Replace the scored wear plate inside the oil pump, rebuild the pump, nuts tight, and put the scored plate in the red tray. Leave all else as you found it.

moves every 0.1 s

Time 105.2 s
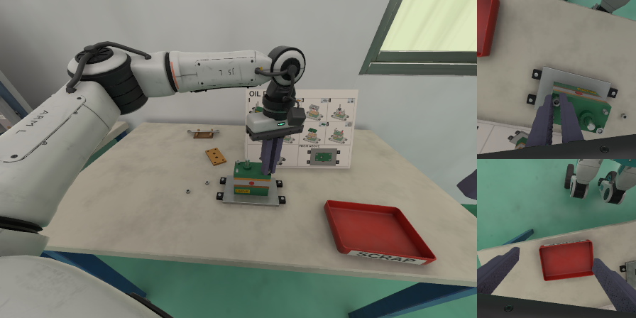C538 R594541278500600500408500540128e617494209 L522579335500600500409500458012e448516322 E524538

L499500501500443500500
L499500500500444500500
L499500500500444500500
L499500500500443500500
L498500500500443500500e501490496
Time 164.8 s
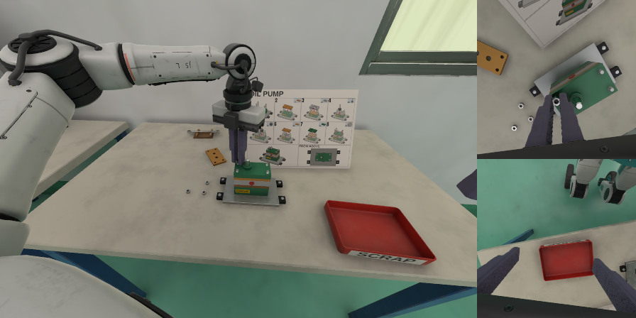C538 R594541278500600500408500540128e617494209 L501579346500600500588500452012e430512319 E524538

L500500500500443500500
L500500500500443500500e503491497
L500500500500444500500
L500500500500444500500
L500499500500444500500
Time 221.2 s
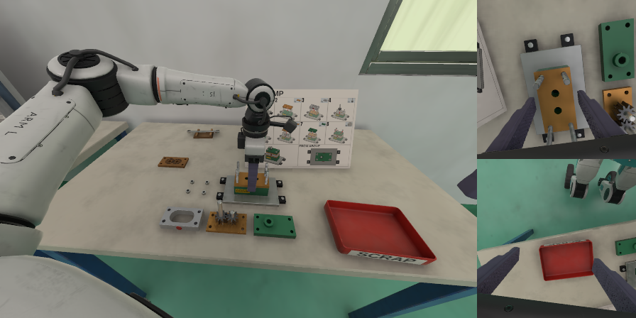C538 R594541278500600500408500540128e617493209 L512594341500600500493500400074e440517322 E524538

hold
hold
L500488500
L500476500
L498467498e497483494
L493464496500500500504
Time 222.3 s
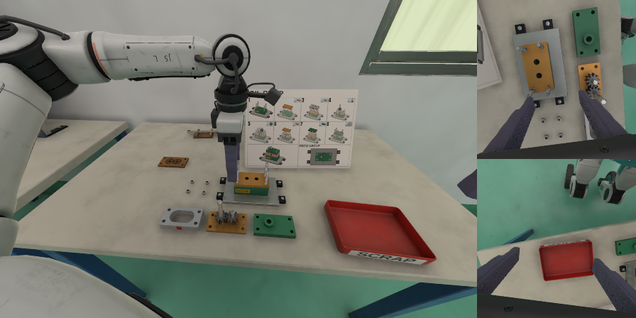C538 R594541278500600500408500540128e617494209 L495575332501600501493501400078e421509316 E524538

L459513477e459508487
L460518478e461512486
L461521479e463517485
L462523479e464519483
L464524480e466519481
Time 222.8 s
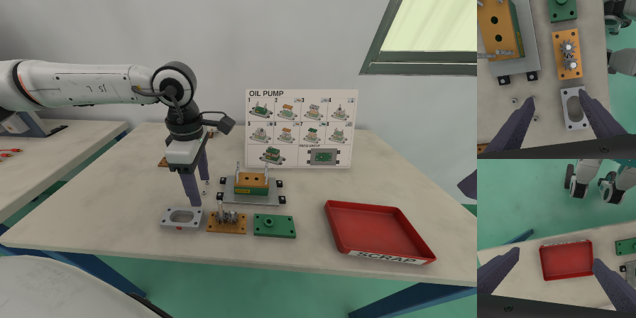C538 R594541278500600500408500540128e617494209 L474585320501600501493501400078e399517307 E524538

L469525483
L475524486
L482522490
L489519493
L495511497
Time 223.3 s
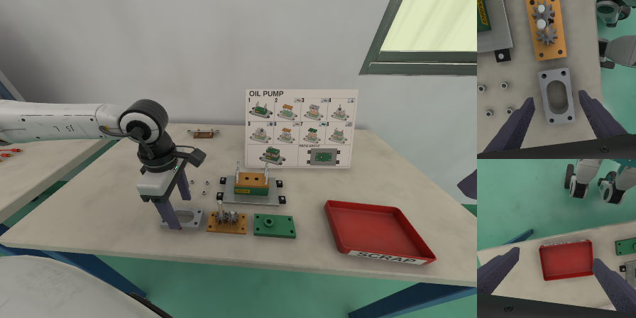C538 R594541278500600500408500540128e617494209 L461598313500600500493500400078e387527299 E524538

hold
hold
hold
L500508501
L500517501
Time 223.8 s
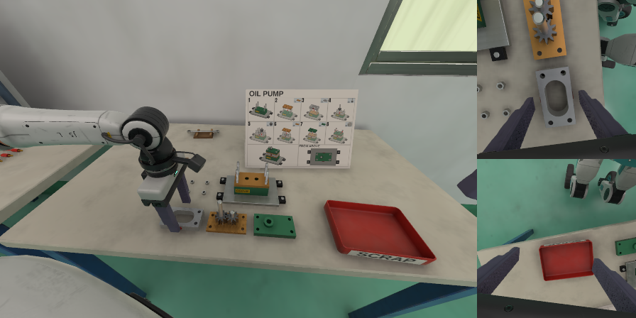C538 R594541278500600500408500540128e617494209 L461600313500600500493500400078e387527299 E524538

L500518500
L500513500
L500507500
hold
hold
L500500500500500500460
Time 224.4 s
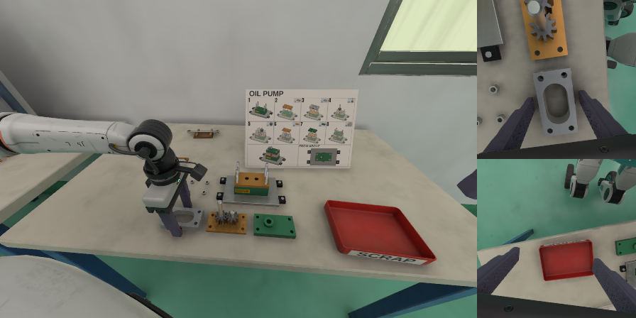C538 R594541278500600500408500540128e617494209 L461606313500600500493500400078e387529300 E524538

L500500500500500500460
L500500500500500500460
L500500500500500500460
L500499500500500500490
L500492500500500500490
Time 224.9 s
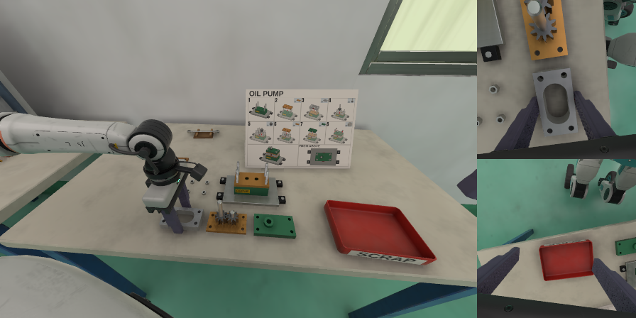C538 R594541278500600500408500540128e617494209 L461606313500600500493500400060e387529300 E524538

L500485500500500500490
L500483500
L500483500
L500489500
hold
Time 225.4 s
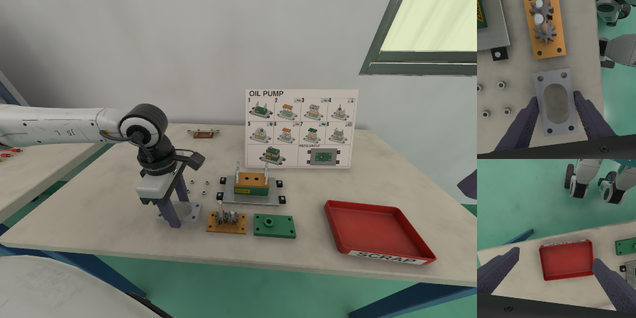C538 R594541278500600500408500540128e617494209 L461598313500600500493500400060e387528299 E524538

hold
hold
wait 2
L502488501
L505476502
L511467506e512481507
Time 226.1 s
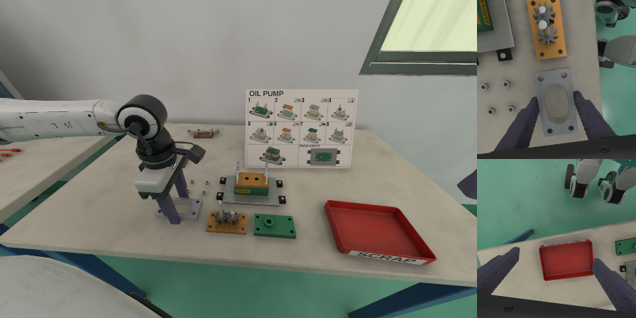C538 R594541278500600500408500540128e617494209 L461595313500600500493500400060e388526300 E524538

L519463510e519475512
L526465514e527474516
L532470517
L536475520
L539480522
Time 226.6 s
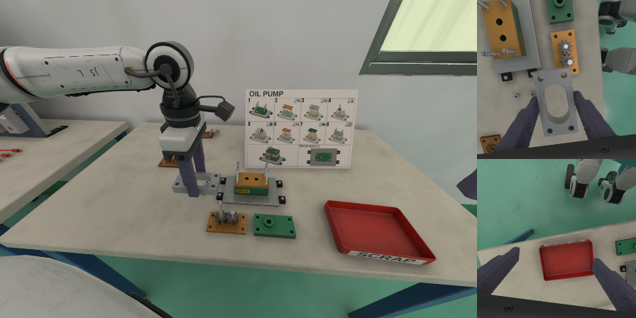C538 R594541278500600500408500540128e617494209 L475577321500600499493499400060e403513308 E524538

L541486522
L541489522
L541493523e542489511
L541496523
L538500521
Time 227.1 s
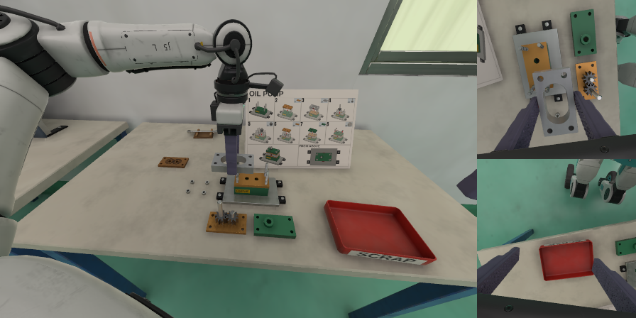C538 R594541278500600500408500540128e617493209 L500570334499600499493499400060e427506316 E524538

L533504519
L524507515
L515509510
L507507505
hold
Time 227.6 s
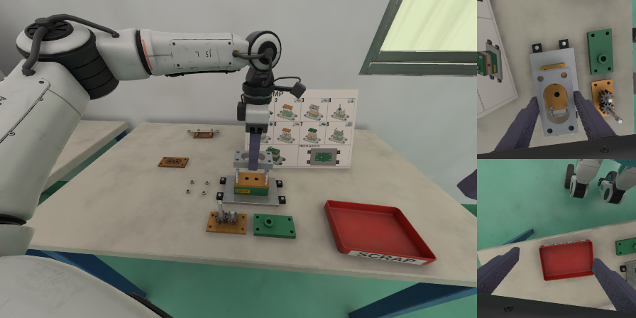C538 R594541278500600500408500540128e617493209 L512574341500600500493500400060e440508319 E524538

hold
hold
L500504500
L499509500
L499512500500499500500
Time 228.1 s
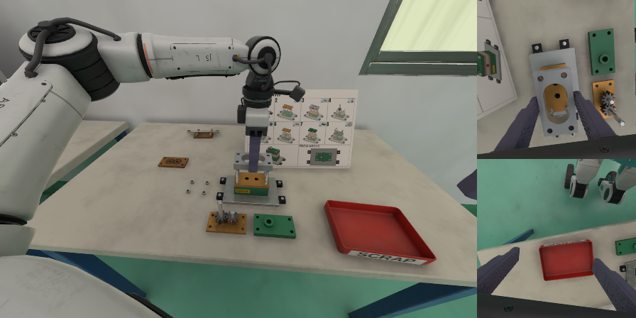C538 R594541278500600500408500540128e617494209 L511576341500600500493500400060e439509319 E524538

L500511500
L500506500
hold
L500499500
hold
L500501500
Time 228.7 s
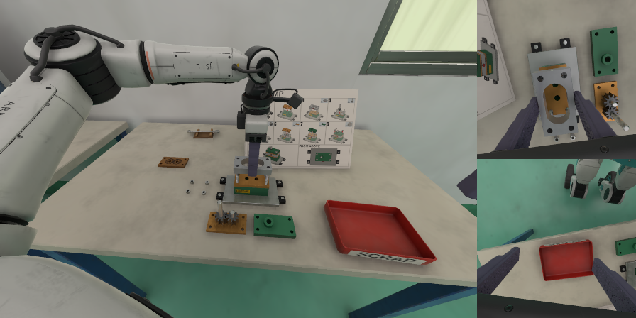C538 R594541278500600500408500540128e617494209 L511579341500600500493500400060e439510320 E524538

L500508500
L500516500
L500520500
L500521500
L500517500e501503501
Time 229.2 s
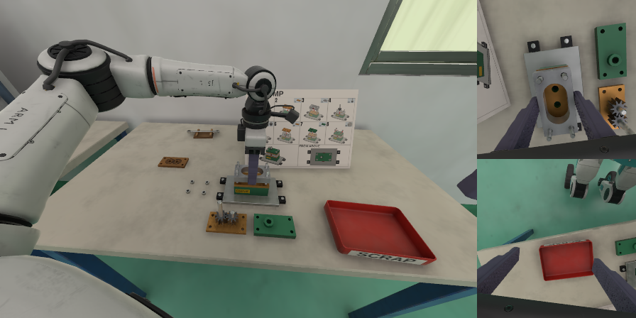C538 R594541278500600500408500540128e617494209 L511589341500600500494500400060e439514321 E524538

L500512500500500500515e501503501
L500505500e500503501
hold
hold
L500501500
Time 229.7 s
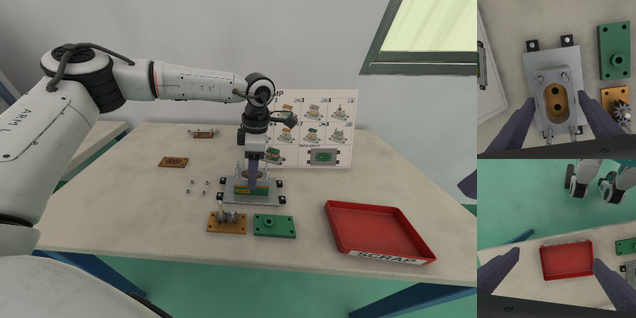C538 R594541278500600500408500540128e617494209 L511591341500600500494500400075e439515321 E524538

hold
hold
hold
L500487500
L499475499
L496469495
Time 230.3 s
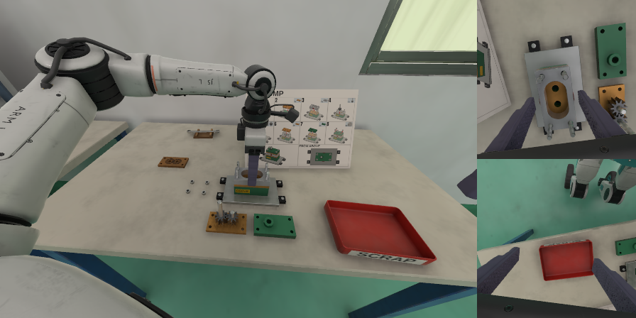C538 R594541278500600500408500540128e617494209 L511586341500600500493500400075e439513321 E524538

L491470489
L483475477
L475482466500500500460e471487490
L471489462500500500460e468490489
L470496461499500501460e469494489
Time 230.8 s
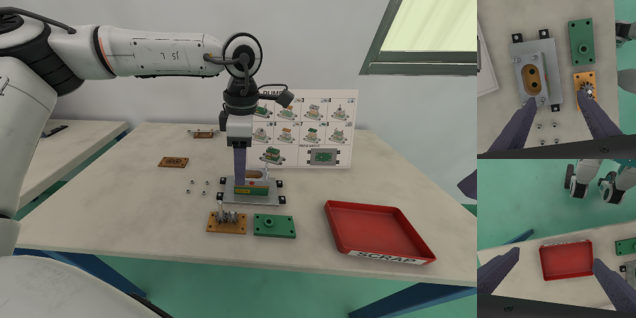C538 R594541278500600500408500540128e617494209 L503574329501600501493501400071e426506316 E524538

L472503463499500501468
L476507468
L483511476
L489514484
L495510492
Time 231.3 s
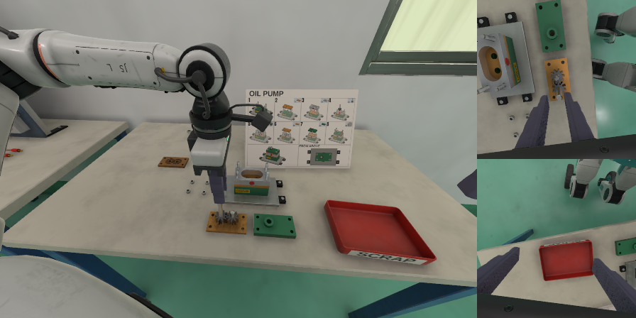C538 R594541278500600500408500540128e617494209 L490578312500600501493501400028e414508312 E524538

L498503498
hold
L500500500
L500502500
L500511500
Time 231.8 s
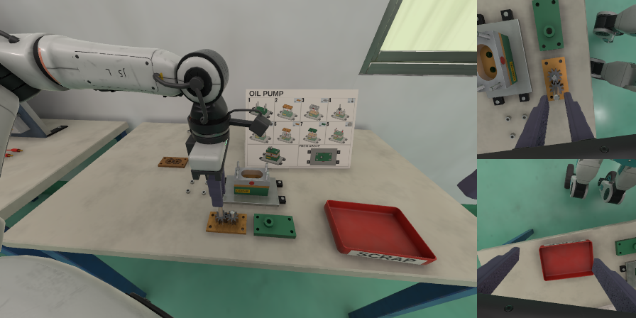C538 R594541278500600500408500540128e617494209 L489579311500600500493500400028e414508313 E524538

L500520500
L500521500
L500516500
L500509500
hold
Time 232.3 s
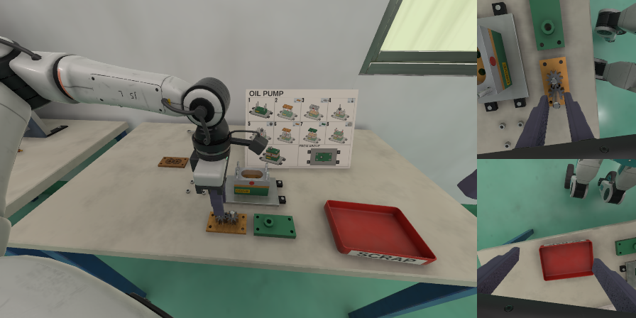C538 R594541278500600500408500540128e617494209 L489588311500600500493500400028e415512314 E524538

hold
L500499500500500500472
hold
hold
hold
hold
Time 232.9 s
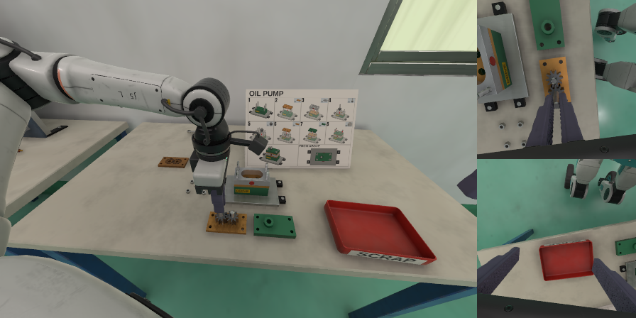C538 R594541278500600500408500540128e617493209 L489588311500600500493500400011e415512314 E524538

L500500500
L500498500
L500487500
L500474500e498488494
L500470500e498486493
L500473500
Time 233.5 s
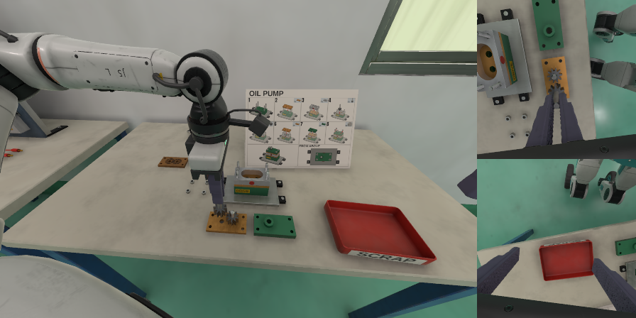C538 R594541278500600500408500540128e617494209 L489577311500600500493500400011e414508312 E524538

L500484499
hold
hold
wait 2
L501489501
L502477503
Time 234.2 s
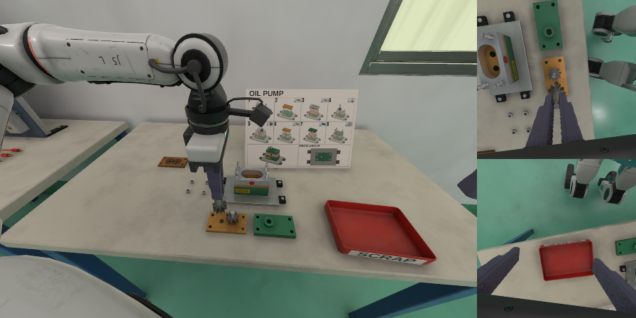C538 R594541278500600500408500540128e617493209 L489573311500600500493500400011e414506311 E524538

L507472511
L512471521
L518473530500501500500e521489502
L522477535e526490504
L524481538e530493506
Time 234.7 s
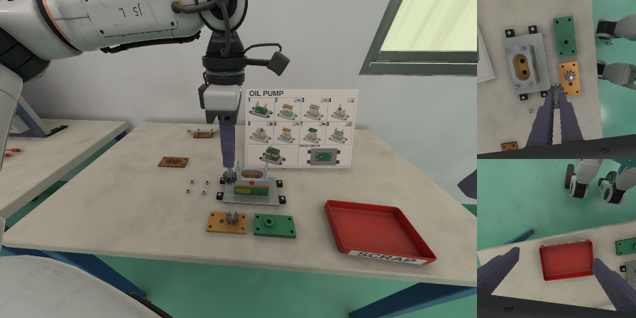C538 R594541278500600500408500540128e617493209 L497558324500600499493499400011e423501312 E524538

L524485538e531496506
L521492535e529499505
L518499529
L511510519
L505519510
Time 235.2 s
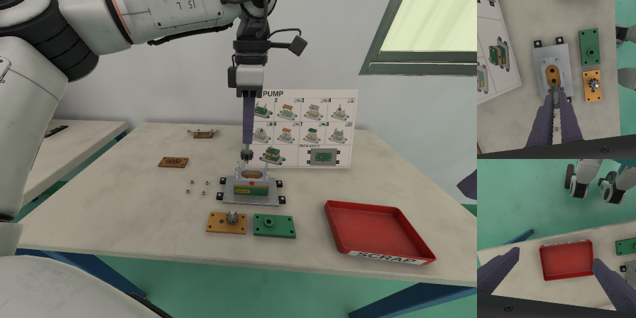C538 R594541278500600500408500540128e617494209 L507555340500600499493499400011e438501315 E524538

L502523504
L501521500
L500513500
hold
hold
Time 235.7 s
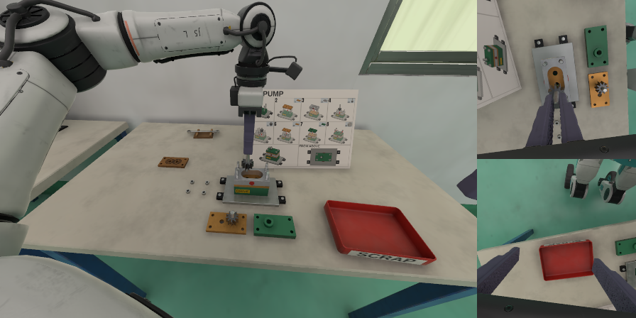C538 R594541278500600500408500540128e617494209 L508565341500600500493500400011e437505317 E524538

hold
L500510499
L500521499
L499521500
L500514500
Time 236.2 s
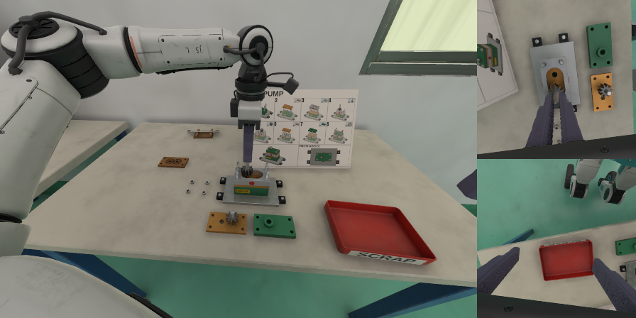C538 R594541278500600500408500540128e617494209 L507573341500600500493500400011e436508318 E524538

L501511499
L500510500
L500506500
hold
hold
hold
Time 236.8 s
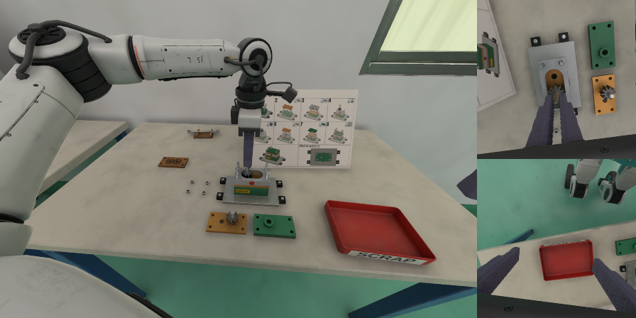C538 R594541278500600500408500540128e617494209 L508576341500600500493500400011e436509319 E524538

L500503500
L500507500500500500511
hold
L500501500
hold
